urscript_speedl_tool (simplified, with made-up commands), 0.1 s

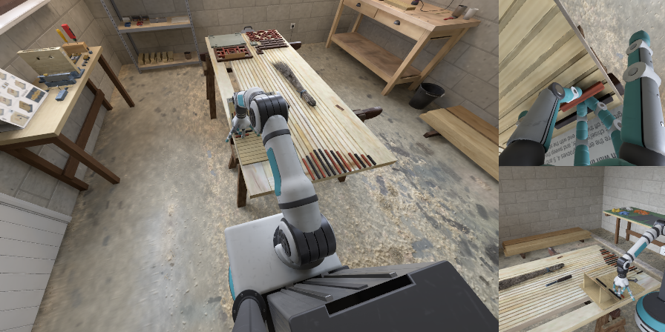R -45 762 750, 0 100 0, -25 0 97, 11, tips 0 -14 146, 101 -33 139, 7 11 146, -8 11 145, -99 -32 140. Base. Head -15 56. Camera 1538, 0 83 56, 100 0 0

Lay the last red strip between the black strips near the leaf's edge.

speedl(in_tool([0.000, 0.002, -0.019, 0.00, 0.00, 0.00]), a=5)
rq_move(255)
set_thumb([0.000, 0.000, 0.000])
set_index([0.000, 0.000, 0.000])
set_middle([0.000, 0.000, 0.000])
set_ring([0.000, 0.000, 0.000])
set_little([-0.006, -0.003, -0.011])
set_base([0.000, 0.000, 0.00])
set_head([0.00, 0.00])
